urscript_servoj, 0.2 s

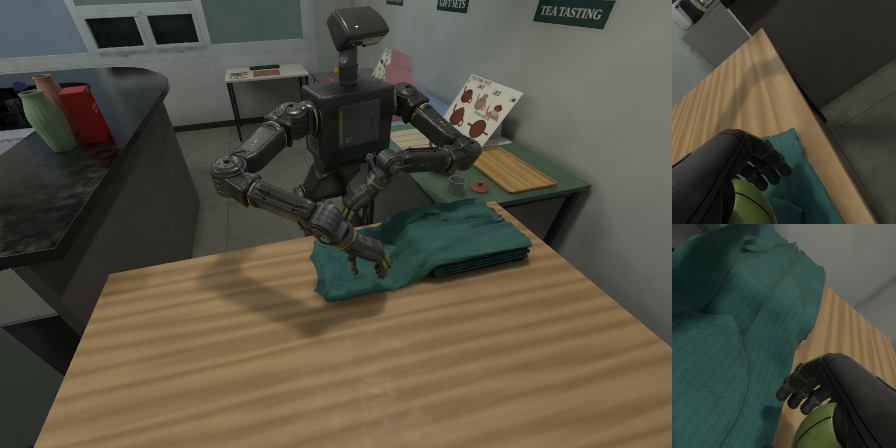R joints 80 54 -88 89 110 -56 -47, 506 -207 878, 0 0 -100, 29 96 0, 45, tips 15 17 125, 21 77 125, 4 77 125, -12 77 121, -28 79 109. L joints 70 11 -83 109 74 -62 -3, 303 -132 879, 0 1 -100, 14 99 1, 46, tips 15 -16 124, 21 -77 126, 4 -77 125, -13 -77 122, -28 -79 110. Torso joints 384. Base. Camera 979 -520 1488, -70 33 -63, 45 89 -3
servoj([1.3938, 0.9430, -1.5310, 1.5615, 1.9255, -0.9744, -0.8243]) # right
rq_move(135) # right
set_thumb([0.015, 0.017, 0.125]) # right
set_index([0.021, 0.077, 0.125]) # right
set_middle([0.004, 0.077, 0.125]) # right
set_ring([-0.012, 0.077, 0.121]) # right
set_little([-0.028, 0.079, 0.109]) # right
servoj([1.2273, 0.1941, -1.4538, 1.8999, 1.2948, -1.0803, -0.0559]) # left
rq_move(133) # left
set_thumb([0.015, -0.016, 0.124]) # left
set_index([0.021, -0.077, 0.126]) # left
set_middle([0.004, -0.077, 0.125]) # left
set_ring([-0.013, -0.077, 0.122]) # left
set_little([-0.028, -0.079, 0.110]) # left
set_torso([0.384])
set_base([0.000, 0.000, 0.0000])

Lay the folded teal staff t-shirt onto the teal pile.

servoj([1.3805, 0.9241, -1.5297, 1.5413, 1.9282, -0.9723, -0.8442]) # right
set_thumb([0.015, 0.017, 0.124]) # right
set_index([0.021, 0.076, 0.125]) # right
set_middle([0.004, 0.076, 0.125]) # right
set_little([-0.028, 0.080, 0.109]) # right
servoj([1.2144, 0.1940, -1.4632, 1.8906, 1.2898, -1.0678, -0.0860]) # left
set_middle([0.004, -0.078, 0.125]) # left
set_little([-0.028, -0.079, 0.109]) # left
set_base([0.000, 0.000, -0.0005])
